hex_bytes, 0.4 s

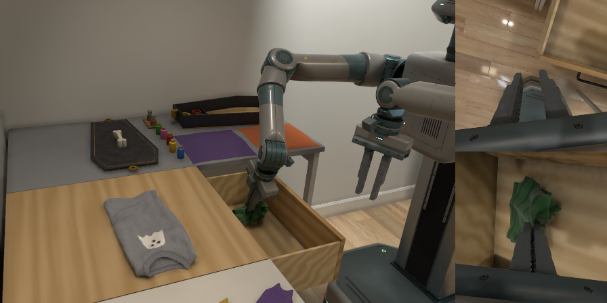R 116 752 1207, -17 91 37, 37 40 -84, 3. L 385 532 949, -8 100 -3, -75 -4 66, 28. Base. Camera 1423, 2 42 91, 100 -6 0

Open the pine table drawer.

7FF8F2850900802800FFF800800800800800800C86800800800
